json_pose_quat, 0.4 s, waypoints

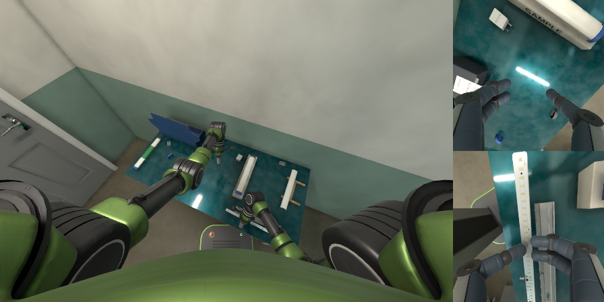R 223 -98 70, 3 6 -100, 91 -41 0, 5, tips 0 -11 128, 12 11 130, -12 10 130. L 559 46 193, 0 0 -100, -100 0 0, 56, tips 0 37 146, 12 -36 147, -12 -36 147. Base. Camera 101 -1 1060, 51 0 -86, 0 -100 0
{"right": {"position": [0.223, -0.098, 0.070], "rotation": [0.019, -0.838, -0.544, -0.028], "gripper": 0.005, "thumb": [0.000, -0.011, 0.128], "index": [0.012, 0.011, 0.130], "middle": [-0.012, 0.010, 0.130]}, "left": {"position": [0.559, 0.046, 0.193], "rotation": [0.000, 0.708, -0.706, 0.000], "gripper": 0.056, "thumb": [0.000, 0.037, 0.146], "index": [0.012, -0.036, 0.147], "middle": [-0.012, -0.036, 0.147]}, "base": [0.000, 0.000, 0.000]}

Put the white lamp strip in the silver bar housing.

{"right": {"position": [0.236, -0.145, 0.046], "rotation": [0.017, -0.830, -0.557, -0.026], "gripper": 0.002, "thumb": [0.000, -0.010, 0.128], "index": [0.012, 0.010, 0.129], "middle": [-0.012, 0.009, 0.129]}, "left": {"gripper": 0.057, "thumb": [0.000, 0.038, 0.146]}}
